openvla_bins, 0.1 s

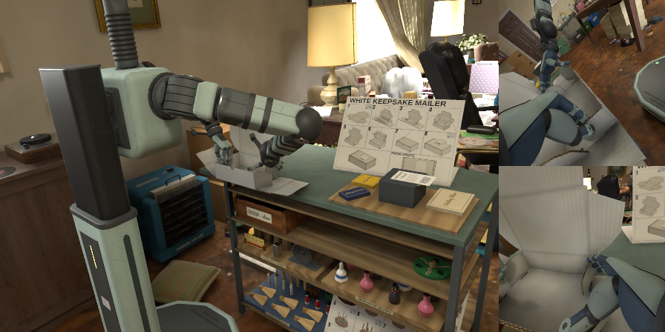R 47 5 1403, -52 44 73, 77 -13 62, 81, tips 13 -30 90, 24 108 92, 4 110 92, -11 109 89. L -109 -12 1517, -1 96 27, -75 -18 63, 0, tips 12 -28 104, 17 -38 104, 3 -40 104, -10 -40 102. Base. Camera 1283, -9 -93 -35

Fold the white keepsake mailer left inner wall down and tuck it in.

128 128 128 128 128 128 255 128 128 128 128 128 128 128 128 128 128 128 128 128 128 128 127 128 129 0 128 128 128 128 128 128 128 128 128 128 128 128 128 128 128
